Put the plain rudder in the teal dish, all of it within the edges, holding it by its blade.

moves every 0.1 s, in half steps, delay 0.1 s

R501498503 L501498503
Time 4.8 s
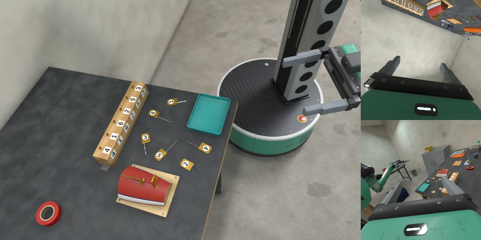C557 R449603451538507408408516464110e485657548 L542609338401507491510505401110e656654397

L495508502
L483522503499502497500
L462542500499504493500
L443560496497506488500
L430568490496508485500
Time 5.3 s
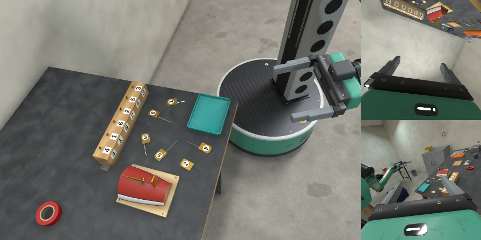C557 R449603452538508408408517464110e485657548 L536616338401510492508504400110e655654396

L423564485497508483490
L420558479498510479500
L420550472497510477480
L419542465496512476500
L417536460496512476489
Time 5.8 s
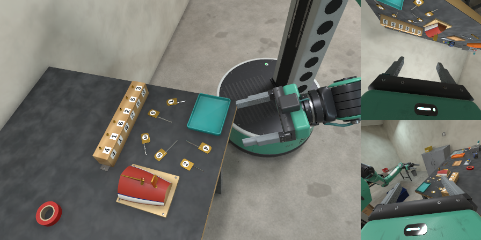C557 R449603451538508408408517464110e485657548 L515632332404527501499500400089e647650374

L416530457496512476500
L417524455495512473489e427428385
R503498503 L418520454495514472500e422414387
L418518454495514472489e412402394
L428516460494512475500e417404413
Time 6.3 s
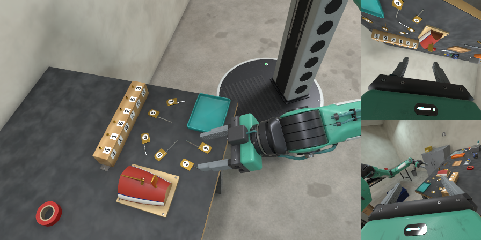C557 R449603451538508408408517464110e485657548 L492641319414549511487498401058e629634345

L443512470494510480500
L455512477497508483500
L458510481497508483500
L463512485497508483500
L471514491497508483500e442496487
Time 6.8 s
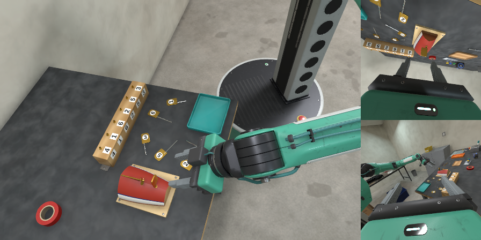C557 R449603451538508408408517464110e485658548 L477645312426565516477498403056e610613328

L477518498497508483500e438542500
L478518501497510483500e436554506
L479518503497510483500
L483516508496508485500
hold
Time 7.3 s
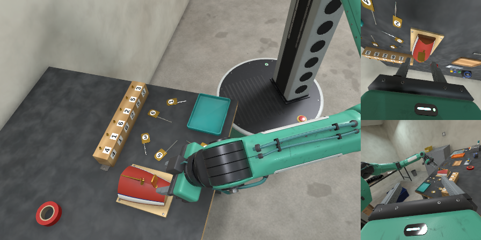C557 R449603451538508408408517464110e485658548 L471651310438576520469500405056e595618327

L501500503499500497500
L504496502
hold
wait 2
L503494503
hold
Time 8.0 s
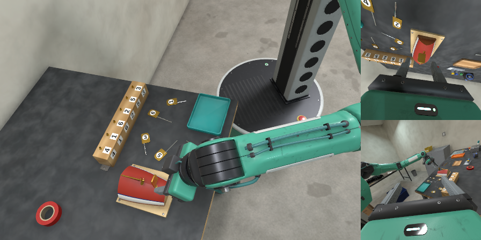C557 R449603451538508408408517464110e485658548 L470652310440578520469500405056e592619327

hold
hold
L494508504500502500494
L485520504500502500489
L478528505
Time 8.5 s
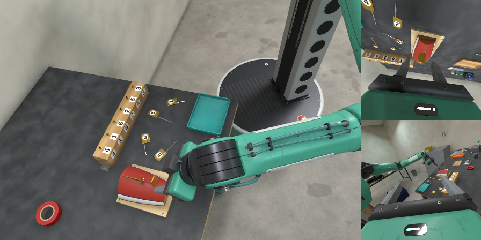C557 R449603451538508408408517464110e485658548 L470652311440578520468500405053e591620327

L477530507500502500497
L483524508
L490516507
L496506505
hold
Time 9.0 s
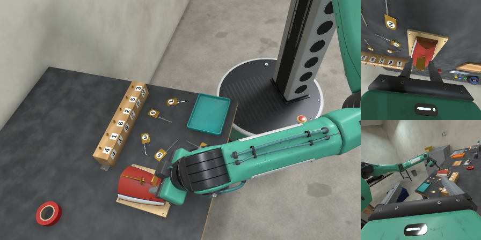C557 R449603451538508408408517464110e485658548 L465659311441578521467501406042e586625329

hold
L501496503500500500460
L501496503500500500460
L501498503500500500461
L503498503
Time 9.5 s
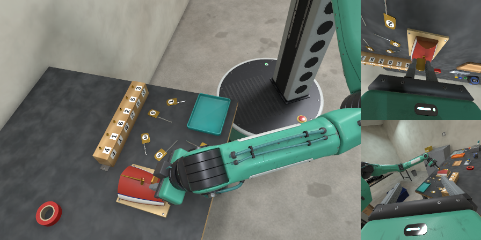C557 R449603451538508408408517464110e485658548 L464660311441578521467500406024e585626329

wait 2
L503490503
L503482503
L503472503
L501466503
L501462503
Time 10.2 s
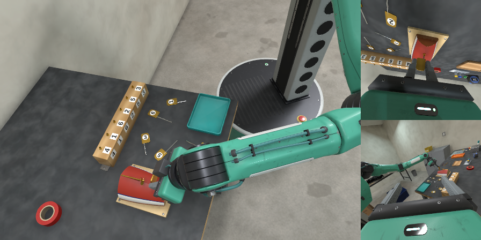C557 R449603451538508408408517464110e485658548 L464657312441578521467500406024e585624329

L501460503
L502454501
L502452501
L501452503
L503458503
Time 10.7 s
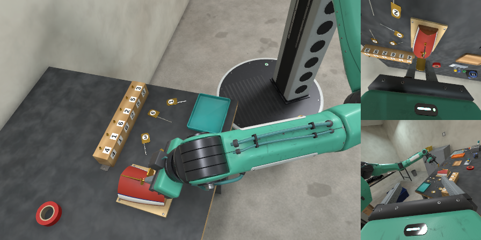C557 R449603451538508408408517464110e485658548 L464646311441578521467501406024e584621327

L501472503
hold
hold
hold
L507496510491504500500
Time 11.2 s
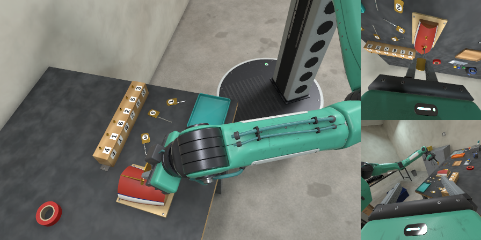C557 R449603451538508408408517464110e485658548 L464641312441578521467501406024e584619327

L512494517481510502500
L520492529475514502500
L525490538473518501500
L527492543471520500500
L525494542471520500500
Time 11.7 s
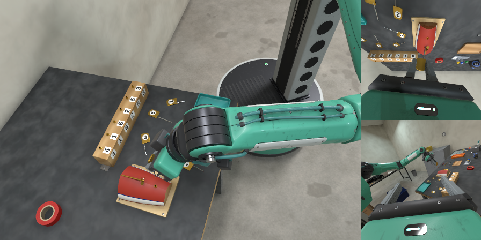C557 R449603451538508408408517464110e485658548 L468640317442580514458485410024e589616326

L527496543471520500500
L527500543472520498500
L527500543472522498500
L525502542472522498500
L527504543475520497500
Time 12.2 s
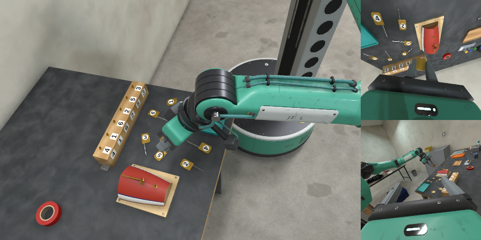C557 R449603451538508408408517464110e485658548 L474640328444583502442463427024e597608324

L527504541475520497500
L527504541473522496500
L525506542473522496500
L525508542474520495500
L525508542474520495500
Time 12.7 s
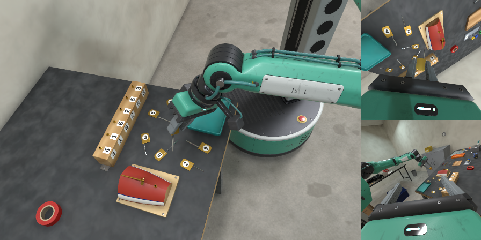C557 R449603451538508408408517464110e485658548 L480642339446584492429450451024e601602323

L525508542474522495500
L525512542476522495500
L525512542475520493500
L526514540475520493500
L524514539475520493500
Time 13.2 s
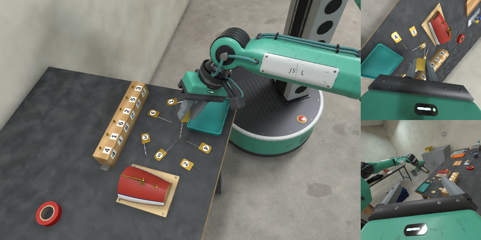C557 R449603451538508408408517464110e485658548 L487646349448584482419445478024e601602324

L524516539473520492500
L523518541473522492500
L524520539473520492500
L525520538471520491500
L523520537472520489500
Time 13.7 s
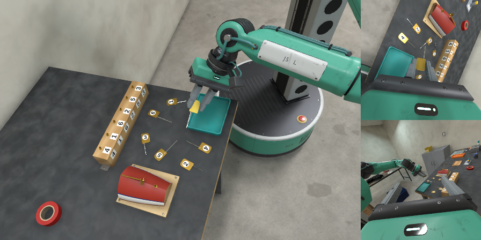C557 R449603451538508408408517464110e485658548 L492651359450581471414449508024e598610325

L521522536472518489500
L521524536472518489500
L521528536471518487500
L521530532470518484500
L520530529470518484500
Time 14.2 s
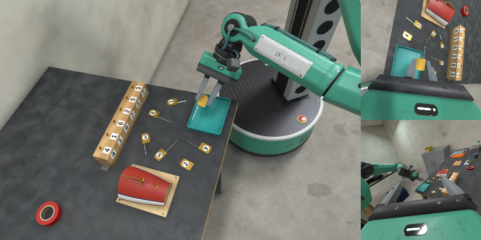C557 R449603451538508408408517464110e485658548 L498658368452577459413464534024e592622328

L517532525470516484500
L514530522470516484500
L511526514471514482500
L507518508474512484500e472522513
L504512506482508487500e476512509
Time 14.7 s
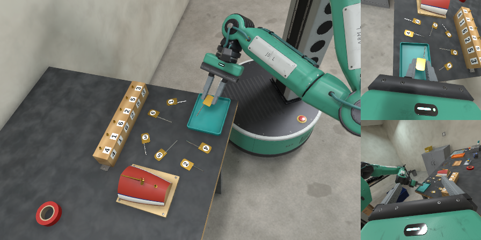C557 R449603451538508408408517464110e485658548 L502666374456571445416490554024e584634333

L503506503490504493500e487506505
L504500502
hold
hold
L500510500
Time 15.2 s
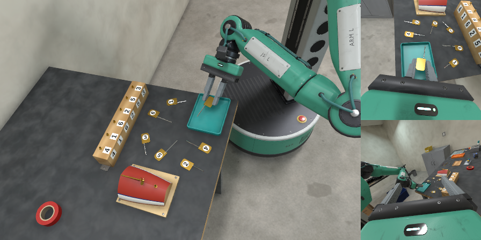C557 R449603451538508408408517464110e485657548 L502668374458569440418500557024e582635334

L502522496
L502526496
L503524499
L502520501
L502514501
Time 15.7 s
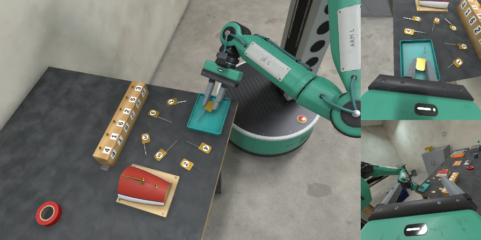C557 R449603451538508408408517464110e485657548 L502673373458569440418500557024e583636335

L501506503
hold
hold
hold
L502498501499500502513
hold
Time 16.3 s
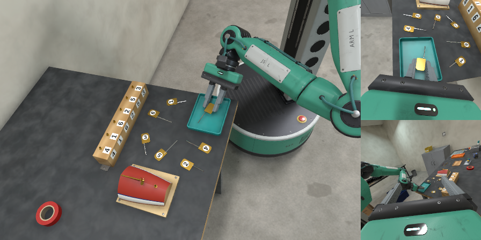C557 R449603451538508408408517464110e485657548 L502676374458569440418500557024e584637335

hold
hold
L501488503
L501472503501500498500
L500450500501500498514
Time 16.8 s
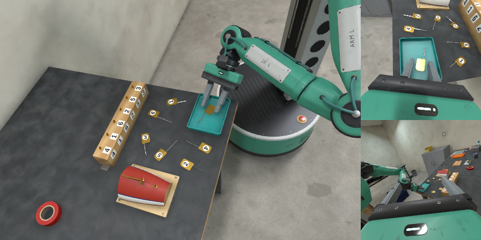C557 R449603451538508408408517464110e485657548 L502675373458568440418500557037e584637335

L497426497503500497500
L493412490506500496531e477466483
L490408484510500493500e478460481
L488418483512498492518e479464484
L489432486513500491500
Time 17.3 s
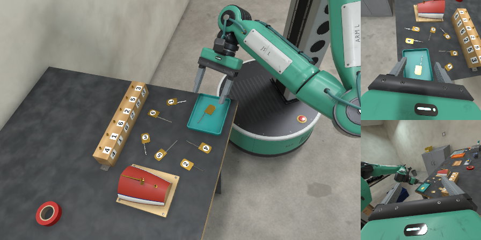C557 R449603451538508408408517464110e485658548 L501656371460573444418500557076e580630331

L492450490513500491500
L493464490513500491500e491476491
L496478494510500493500e493476492
Le495488498
L501496503
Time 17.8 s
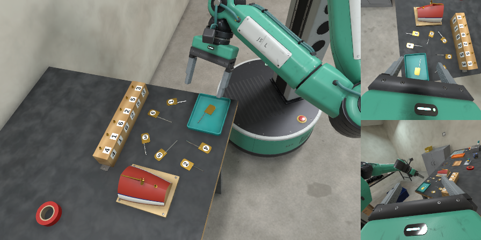C557 R449603451538508408408517464110e485658548 L499644368467582453418500557090e577622328

hold
hold
hold
hold
hold
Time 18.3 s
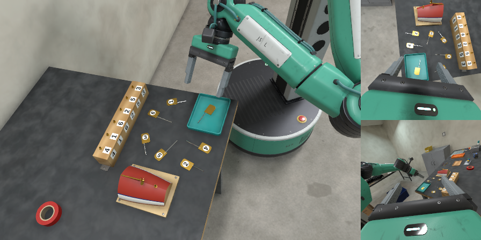C557 R449603451538508408408517464110e485658548 L499644368467582453418500557090e577622328

hold
hold
hold
hold
hold
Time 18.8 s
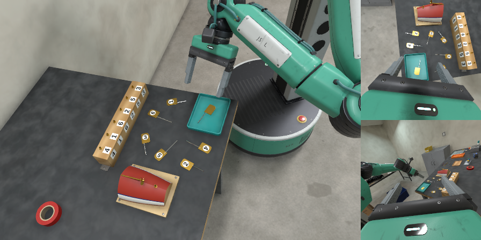C557 R449603451538508408408517464110e485658548 L499644368467582453418500557090e577622328

done
